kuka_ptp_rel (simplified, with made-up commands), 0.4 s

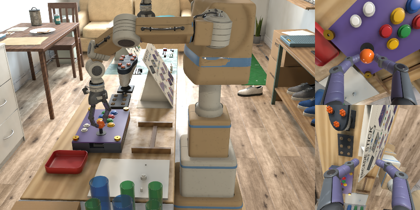R joints 141 47 -123 128 -75 29 -23, 302 -316 330, 0 0 -100, -99 -14 0, 38, tips 0 -27 146, 0 27 147. L joints 95 6 -130 66 -55 19 -148, 463 176 107, 0 0 -100, -55 -83 0, 25, tips 0 20 144, 0 -22 146. Torso joints 589. Base. Camera 157 1364 749, 5 -90 -43, -100 -5 -2

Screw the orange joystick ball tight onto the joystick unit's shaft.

R: PTP_REL {A1 0.40, A2 0.51, A3 0.17, A4 0.98, A5 -0.07, A6 -0.02, A7 0.55}
L: PTP_REL {A1 1.34, A2 0.83, A3 0.74, A4 2.36, A5 -0.68, A6 -0.55, A7 0.83}
L: GRIP(10.1)
